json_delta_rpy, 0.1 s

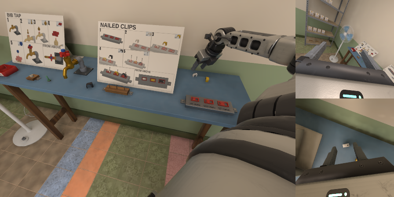R 398 -664 63, 39 -14 -91, -34 -94 0, 51. L 326 499 424, 99 9 -7, 10 -97 23, 110. Head -40 44. Camera 103 -53 431, 55 -46 -70, -64 -77 0

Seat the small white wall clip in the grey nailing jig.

{}
